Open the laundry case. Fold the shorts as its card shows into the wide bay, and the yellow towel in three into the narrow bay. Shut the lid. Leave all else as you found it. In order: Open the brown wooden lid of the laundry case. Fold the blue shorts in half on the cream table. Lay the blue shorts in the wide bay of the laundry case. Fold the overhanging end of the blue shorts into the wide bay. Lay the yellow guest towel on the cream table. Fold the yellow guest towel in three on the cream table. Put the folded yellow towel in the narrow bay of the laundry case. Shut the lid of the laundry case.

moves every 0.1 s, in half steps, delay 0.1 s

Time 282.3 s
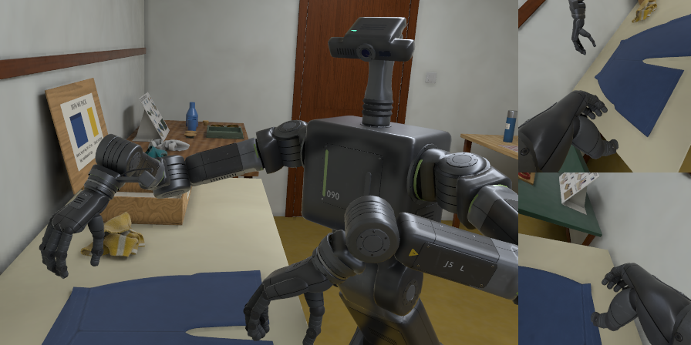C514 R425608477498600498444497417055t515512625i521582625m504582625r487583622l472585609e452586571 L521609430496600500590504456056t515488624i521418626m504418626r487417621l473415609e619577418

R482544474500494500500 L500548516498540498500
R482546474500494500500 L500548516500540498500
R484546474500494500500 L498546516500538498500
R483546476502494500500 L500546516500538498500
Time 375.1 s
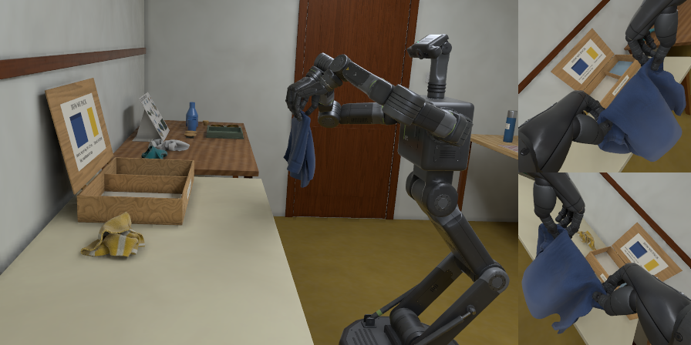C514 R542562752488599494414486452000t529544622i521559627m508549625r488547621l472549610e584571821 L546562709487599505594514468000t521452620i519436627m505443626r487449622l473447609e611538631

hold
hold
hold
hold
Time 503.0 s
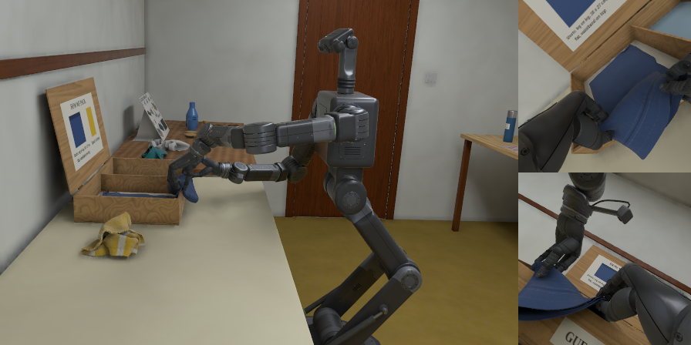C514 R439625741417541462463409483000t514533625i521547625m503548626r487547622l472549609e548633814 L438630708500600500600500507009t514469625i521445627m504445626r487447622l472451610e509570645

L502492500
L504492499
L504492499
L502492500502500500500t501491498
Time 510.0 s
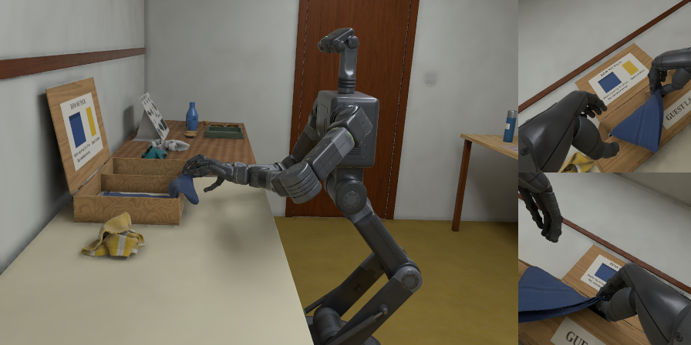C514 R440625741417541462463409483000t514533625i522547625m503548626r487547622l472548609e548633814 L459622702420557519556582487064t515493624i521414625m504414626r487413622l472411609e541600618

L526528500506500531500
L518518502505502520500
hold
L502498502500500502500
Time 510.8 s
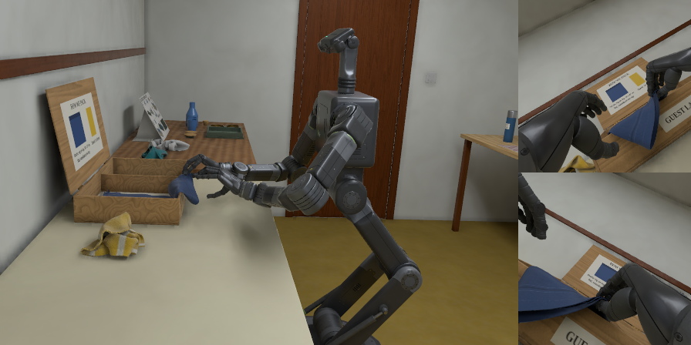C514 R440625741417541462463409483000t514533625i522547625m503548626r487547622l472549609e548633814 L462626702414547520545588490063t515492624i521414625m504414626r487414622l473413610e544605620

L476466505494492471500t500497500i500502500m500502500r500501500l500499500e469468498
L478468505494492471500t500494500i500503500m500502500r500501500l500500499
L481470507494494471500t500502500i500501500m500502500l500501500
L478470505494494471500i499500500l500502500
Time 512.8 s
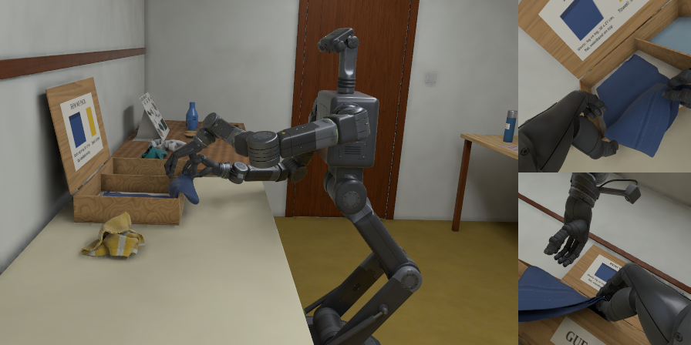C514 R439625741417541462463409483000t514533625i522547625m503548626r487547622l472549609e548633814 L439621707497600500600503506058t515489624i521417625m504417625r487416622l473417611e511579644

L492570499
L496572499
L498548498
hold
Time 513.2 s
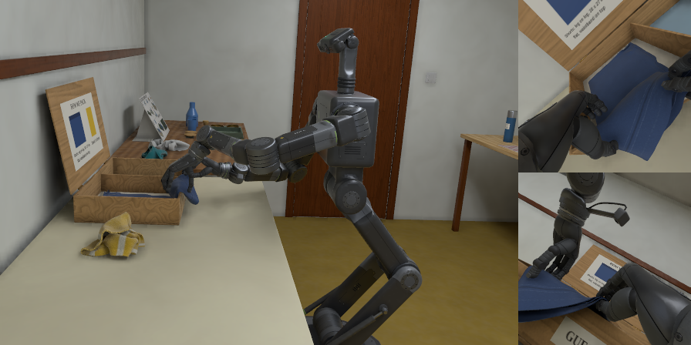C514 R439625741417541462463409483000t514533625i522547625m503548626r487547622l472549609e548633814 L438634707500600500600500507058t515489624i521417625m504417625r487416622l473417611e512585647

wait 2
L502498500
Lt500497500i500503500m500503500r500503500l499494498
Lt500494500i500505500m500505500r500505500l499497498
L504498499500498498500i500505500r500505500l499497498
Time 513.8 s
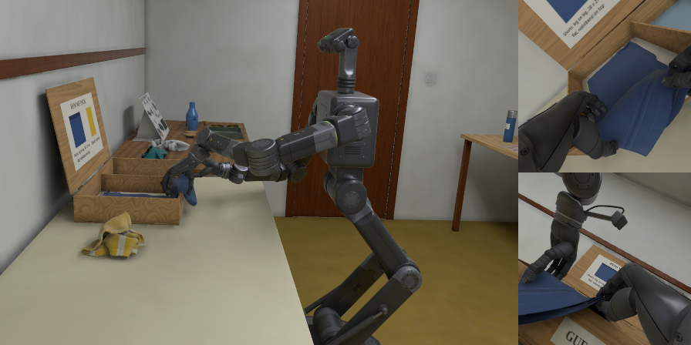C514 R439625741417541462463409483000t514533625i522547625m503548626r487547622l472548609e548633814 L437635707500600500600500507055t515488624i521418625m504418625r487417622l473416611e512585647

Lt500495500i500505500m500505500r500505500l499498499
L502496500500500500500t500496500i500505500m500505500r500505500l499497498
Lt500496500i500505500m500505500r500505500l499497498
Li500505500m500505500r500506500l499492498
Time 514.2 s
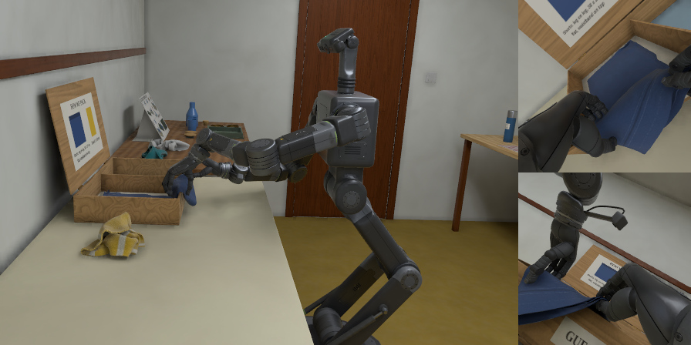C514 R439625741417541462463409483000t514533625i522547625m503548626r487547622l472548609e548633814 L438635707500600500600500508043t515482624i521425625m504425625r487424622l473418611e512585647

Lt500496500i500505500m500505500r500506500
Li500505500m500505500r500506500
Lt500496500i500505500m500504500r500506500
Lt500496500i500505500m500505500r500506500
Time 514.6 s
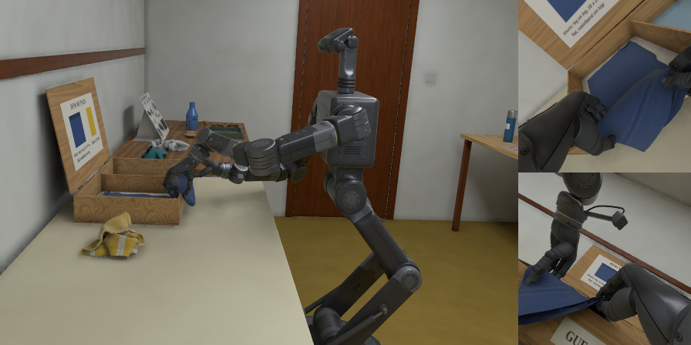C514 R439625741417541462463409483000t514533625i522547625m503548626r487547622l472548609e548633814 L438634707500600500600500508033t515479624i521431625m504431625r487431622l472410609e512585647

Lt500496500i500505500m500504500r500506500
Lt500496500i500505500m500505500r500506500
Lt500496500i500505500m500505500r500506500
Lt500495500i500505500m500505500r500506500
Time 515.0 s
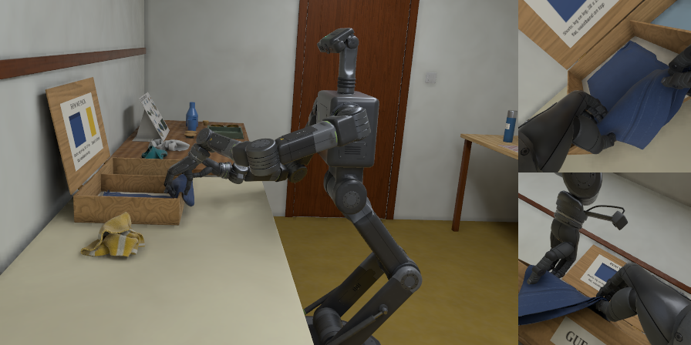C514 R440625741417541462463409483000t514533625i522547625m503548626r487547622l472549609e548633814 L438634707500600500600500508024t515476625i521437625m504436625r487439622l472410609e512585647

Lt500494500i500505500m500505500r500506499
Lt500494500i500505500m500505500r500506499
Lt500493499i500505500m500505500r500506500
Lt500497499i500506500m500505500r500506500
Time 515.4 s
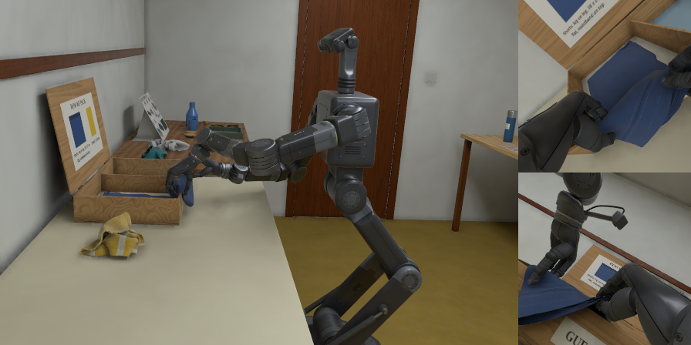C514 R440625741417541462463409483000t514533625i522547625m503548626r487547622l472548609e548633814 L438634707500600500600500507017t515475625i521443626m504443625r487444622l472410609e512585647

Li500506500m500505500r500507499
Lt500497499i500507499m500505500r500505499
Li500507498m500506499r501502499
Lm500506499
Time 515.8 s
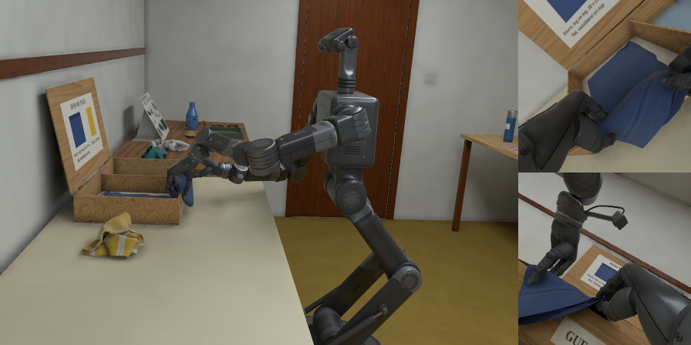C514 R439625741417541462463409483000t514533625i522547625m503548626r487547622l472548609e548633814 L437634707500600500600500507014t515477625i521448626m504447626r487447623l471410609e512585647

L506500499t500493499i499503499m500502499r501503499
L506500499t500490498i499505498m500502498r500503499
L506498499t500489498m500503498e498494498
L506496499
L504494499r501504498
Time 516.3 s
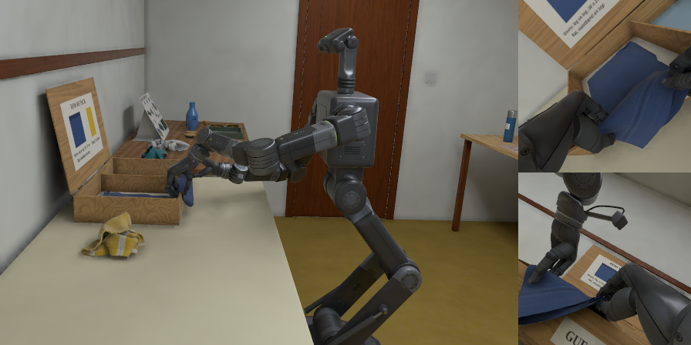C514 R439626741417541462463409483000t514533625i522547625m503548626r487547622l472548609e548633814 L437634707500600500600500507014t515476625i521448626m504447626r487447623l472410609e512584646

L504490499
L506488499
L506486499
L504486499r500503498
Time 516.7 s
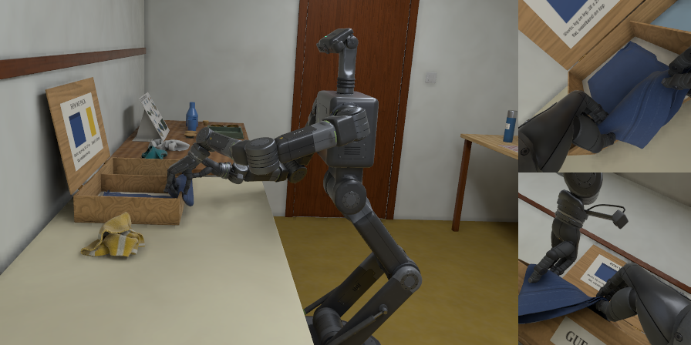C514 R439625741417541462463409483000t514533625i522547625m503548626r487547622l472549609e548633814 L438633707500600500600500507014t515476625i521447626m504447626r487447623l472410609e512584646

L504486499
L504486499
L504486499i499507498
L504486499
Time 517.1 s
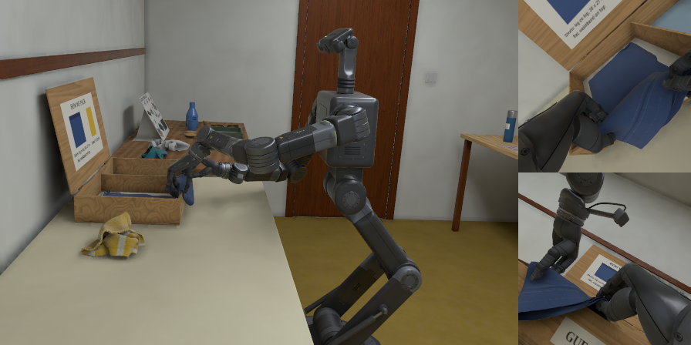C514 R439625741417541462463409483000t514533625i522547625m503548626r487547622l472549609e548633814 L438632707500600500600500507014t515476625i521447626m504447626r487447622l472410609e512584646

L504486499
L504486499t501490498
L504486501
L504488501
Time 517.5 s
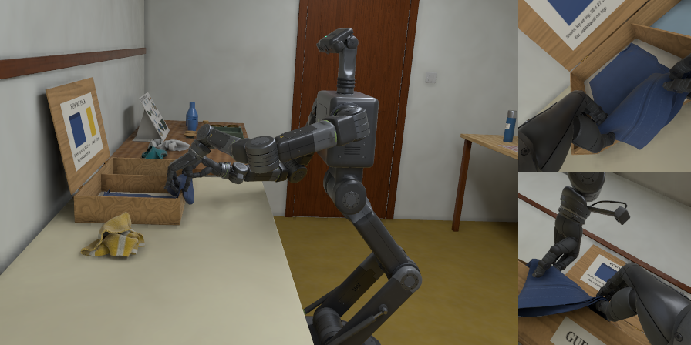C514 R439625741417541462463409483000t514533625i522547625m503548626r487547622l472548609e548633814 L438630707500600500600500508012t515475625i521448626m504447626r487448622l472410609e511583646

L504490501
L504492499
L504492499
L504492499
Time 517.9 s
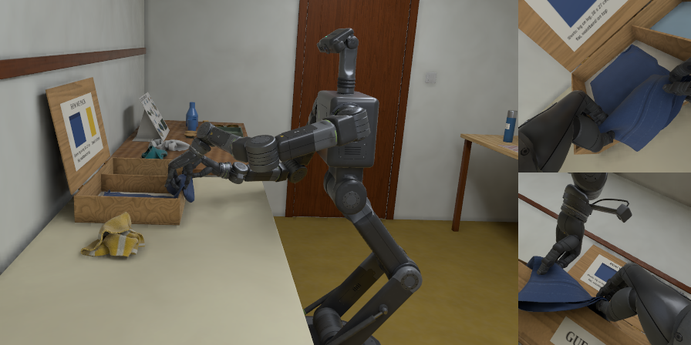C514 R439625741417541462463409483000t514533625i522547625m503548626r487547622l472549609e548633814 L438629707500600500600500507008t516472624i521449626m504448626r487449621l472410609e511582646

L504490499t500493499m500503499
hold
Li500505498
Lt500493498i500506498m500503499
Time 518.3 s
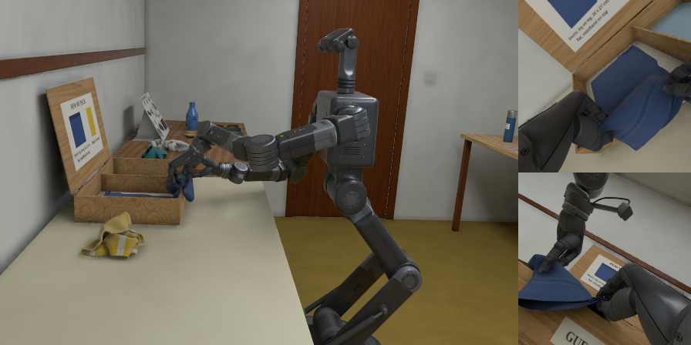C514 R439625741417541462463409483000t514533625i522547625m503548626r487547622l472549609e548633814 L438628707500600500600500508007t516471624i521449626m504449626r487449621l472410609e511582645

hold
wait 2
L496494499499506496500
L490494497501510492500t500488497i499507497m501504498
L485492496501512492500t501483495i499510496m501506497r501501500
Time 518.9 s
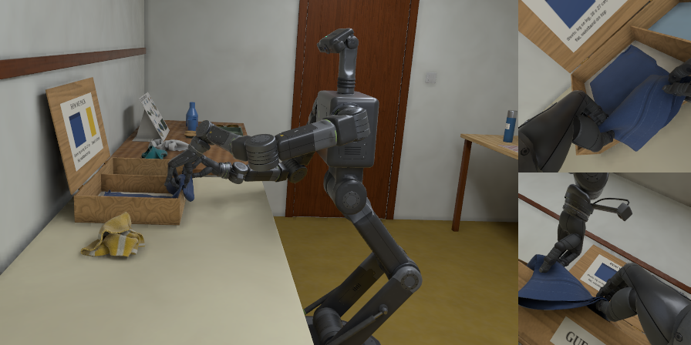C514 R440625741417541462463409483000t514533625i522547625m503548626r487547622l472548609e548633814 L437628707503600500600497504006t515471624i521450625m504450626r487449621l472410609e511581646

L485492496501514492500t501481494i499511495
L487494496499514494500
L487498496499514494500r500501499
L489500495499516496500
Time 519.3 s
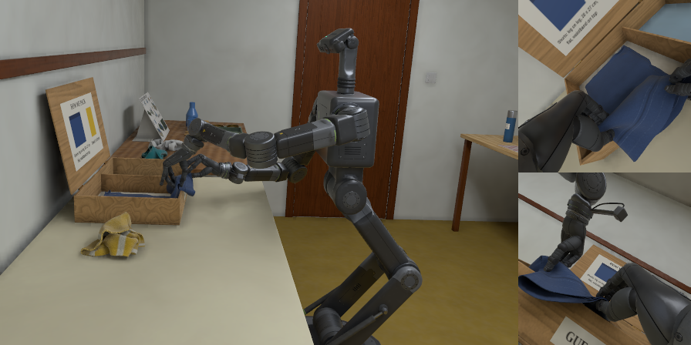C514 R439625741417541462463409483000t514533625i522547625m503548626r487547622l472549609e548633814 L434627706509600499599491494005t516470624i523450625m504450626r488450621l472410609e510580648

Ri496477487 L489500495499516496500
L489502493499516496500
L487500494499516496500
L489500493499514496500t500483495
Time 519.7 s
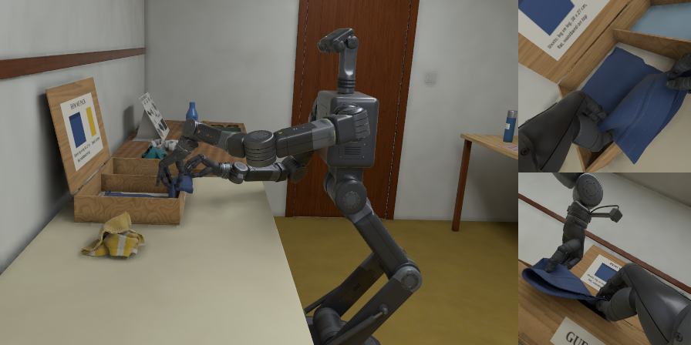C514 R439625741417541462463409483000t514533625i521547625m503548626r487547622l472549609e548633814 L432628705512599497598488482005t517470624i523450625m504450626r488450621l472410609e509579649

L491500495499514496500
L496500497
hold
L502498498
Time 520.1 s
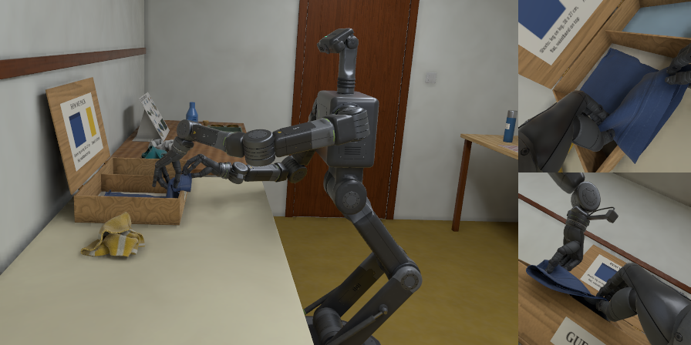C514 R439625741417541462463409483000t514533625i521547625m503548626r487547622l472548609e548633814 L430628705513599497596486476005t517469624i523450626m504450626r488450621l472410609e508579651

hold
L502498498500500500500
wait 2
R508500499 L506498497500496500500
R512500498 L510498499500492500500
R514502498 L514500500500490500500
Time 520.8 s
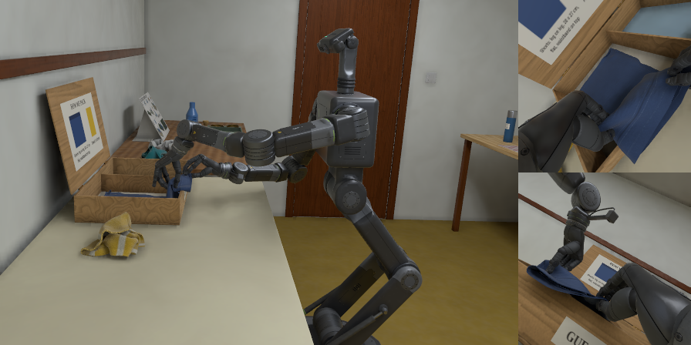C514 R440626741417541462463409483000t514533625i521547625m503548626r487547622l472548609e549634814 L431628705514599497597486479005t517469624i523450626m504450626r488450621l472410609e509579650

R514500498 L514500500500490500500e499492494
R510500499 Le499494496
hold
hold
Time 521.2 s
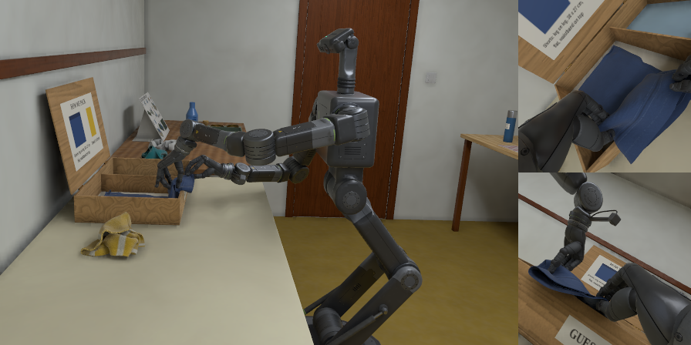C514 R442626740417541462463409483000t514533625i521547625m503548626r487547622l472548609e550634814 L432629705514599498598486483005t517469624i523450625m504450626r488450621l472410609e509579649

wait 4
R502498502
hold
hold
hold
Rt506540480i497481490m502490494r500503500l499503500
Rt504521491i499498497m501504498r500508500l498509501
R502498500498502500500t502497499i500517501m501515500r499518501l499521501
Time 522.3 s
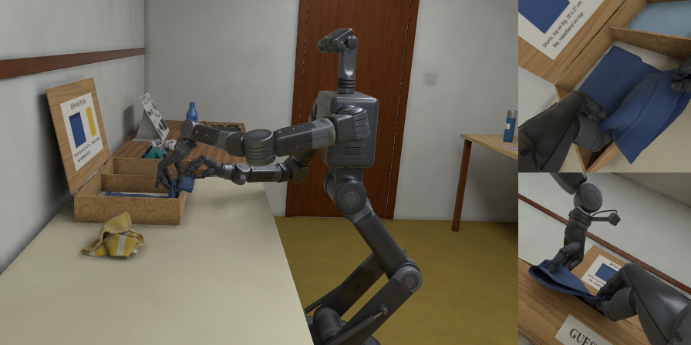C514 R442626741417541462463409483000t514533625i521548625m502548626r487548622l472550609e550634814 L432629705514599498597486483005t517469624i523450625m504450626r488450621l472410609e509579649

Rt501488500i500523501m501519500r500520500l500521500
Rt501482501i499522499m501516499r501514500l501513499
Rt500487501i499513500m501513500r501510499l501508499
Rt500496500i500504500m500507500
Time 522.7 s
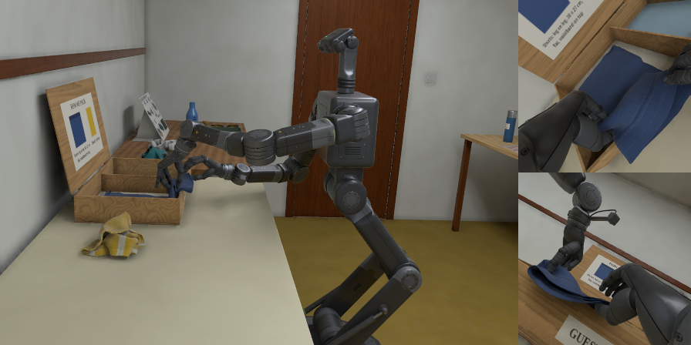C514 R442626741416540463463408484032t515522624i521572625m504568625r488568622l471571610e550634814 L432629705514599498597486483004t517469624i523450625m504450626r488450621l472410609e509579649

Ri500499500l501503500
Rm499500500
Rt500501500i500499500m500499500
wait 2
R500502488502494500500
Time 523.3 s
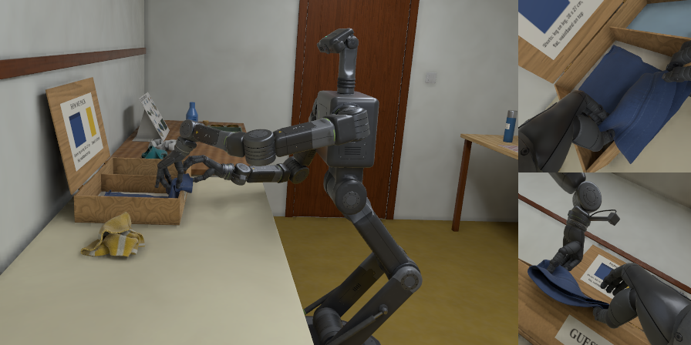C514 R442626741416540463463409484036t515521624i521573625m504572625r488572621l472575609e550634814 L432629705514599498597486483004t517469624i523450625m504450626r488450621l472410609e509579649

R499506478502488500500
R498506474500486500500
R500500474500486500500
R502498473500486500500
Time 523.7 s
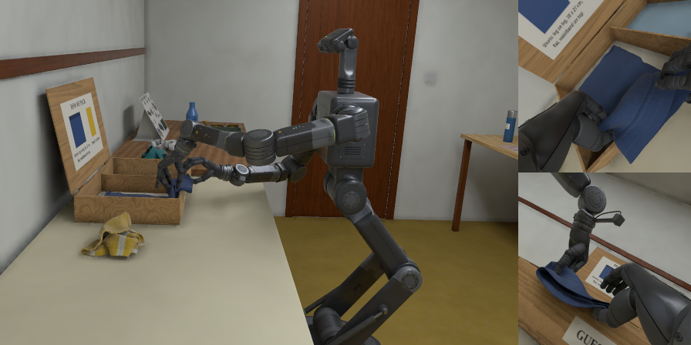C514 R442628736420541457464409481036t515521624i521573625m504572625r488572621l472575609e546632815 L432629705514599498597486483004t517469624i523450625m504450626r488450621l472410609e509579649

R502498473500486500500
R502498473500486500500
R502498473500486500500
R502498473500486500500
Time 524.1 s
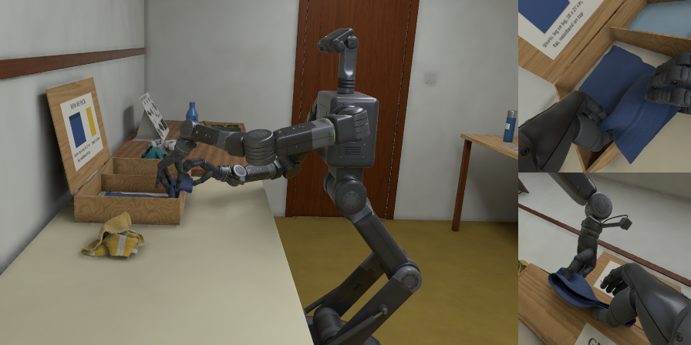C514 R442628730424541449466409477036t515521624i521573625m504572625r488572621l472575609e539628817 L432629705514599498597486483004t517469624i523450625m504450626r488450621l472410609e509579649

R502498473500486500500
R502496473500486500500
R502496471500484500500
R502496471500486500500
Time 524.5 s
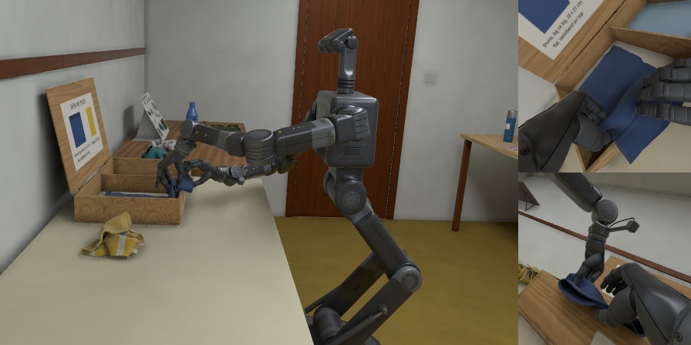C514 R442628725430541442469409474036t515521624i521573625m504572625r488572621l472575609e532623819 L432629705514599498597486483004t517469624i523450625m504450626r488450621l472410609e509579649

R502496473500486500500
R504498483
hold
hold
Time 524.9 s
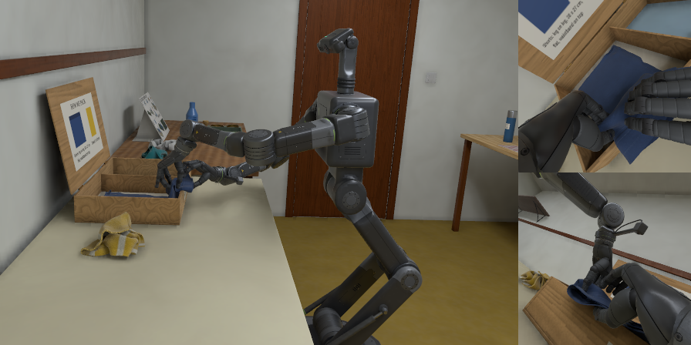C514 R442628720435541436471409472036t515521624i521573625m504572625r488572621l472575609e528619819 L432629705514599498597486483004t517469624i523450625m504450626r488450621l472410609e509579649

R502496500
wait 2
R502496500t500504500i500495500m500495500r500495500l500496500
hold
R502496500t500504500i500495500m500495500l500496500
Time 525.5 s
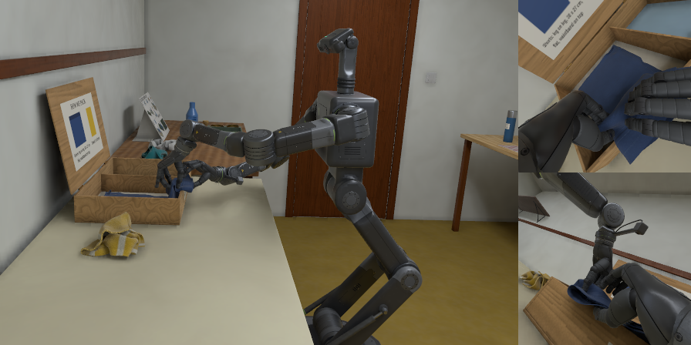C514 R442627720435541436471409472030t515524624i521569625m504568625r488569621l472572609e528619819 L432629705514599498597486483004t517469624i523450625m504450626r488450621l472410609e509579649

R502494500t500504500i500495500m500495500r500495500l500495500
Rt500504500i500495500m500495500l500495500
Rt500504500i500495500m500495500r500496500l500495500
R502496500t500504500i500495500m500495500r500495500l500494500
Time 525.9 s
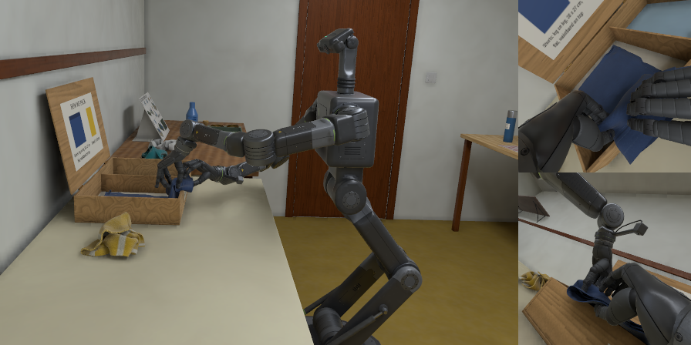C514 R442627720435541436471409472020t515528624i521563625m504563625r488564621l472566609e528619819 L432629705514599498597486483004t517469624i523450625m504450626r488450621l472410609e509579649

Rt500504500i500495500m500495500l500494500
Rt500504500i500495500m500495500r500495500l500494500
Rt500504500i500494500m500495500r500495500l500494500
Rt500504500i500494500m500495500r500495500l500494500
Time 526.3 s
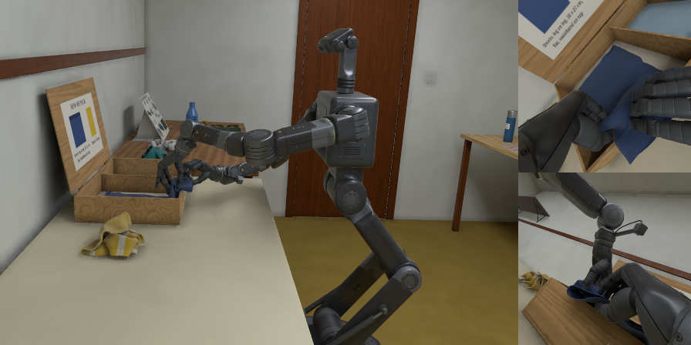C514 R442627720435541436471409472010t515532624i521557626m504557625r488558622l472559610e528619819 L432629705514599498597486483004t517469624i523450625m504450626r488450621l472410609e509579649

Rt500505500i500494500m500495500r500495500l500494500
R502496500t500505500i500494499m500494500r500495500l501494500
Rt500506500i500493499m500494500r500495500l501494500
Rt500507499i500493498m500493499r500495500
